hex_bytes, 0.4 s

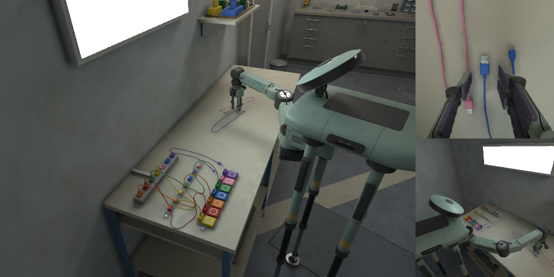R 182 921 1679, 0 100 0, 67 0 -74, 43. Base. Camera 1810, 0 57 82, 100 1 0

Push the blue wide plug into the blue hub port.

8077FF8727FA803802CB0800800800
